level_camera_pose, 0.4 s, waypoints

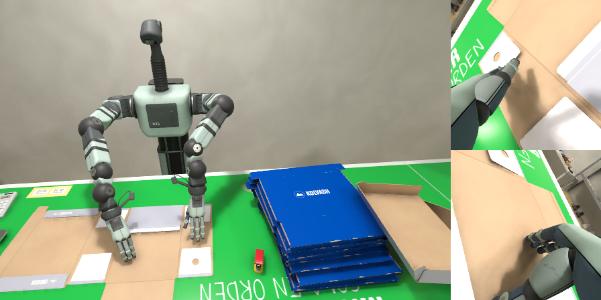R -346 754 597, 2 100 -2, 57 -2 -82, 81, tips 13 -8 103, 18 89 104, 3 91 105, -11 90 102. L -121 735 699, -3 97 26, -7 -26 96, 25, tips 46 -87 62, 22 -121 81, 3 -129 86, -15 -122 82. Base. Camera 766, -1 53 85, 100 1 0
R414688399502600498557498418081t500500500i500500500m500500500r500500500 L470684425497597526493474596025t500500500i500500500m500500500r500500500 B500500500

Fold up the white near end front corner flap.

R413691400500600501557500418070t500503501m499496502 L470686425497596526493474596025
